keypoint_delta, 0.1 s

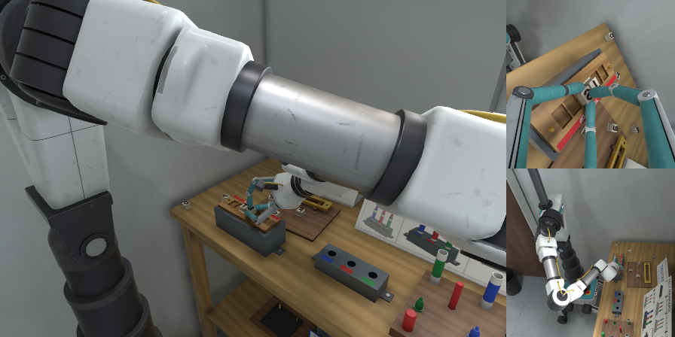R -29 474 681, -55 63 54, 38 -39 84, 13, tips 0 -17 199, 3 3 195, -15 9 199. Camera 568, -2 47 88, 100 5 0

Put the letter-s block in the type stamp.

R500497499498502497502498504t500498500i502501500m498501500
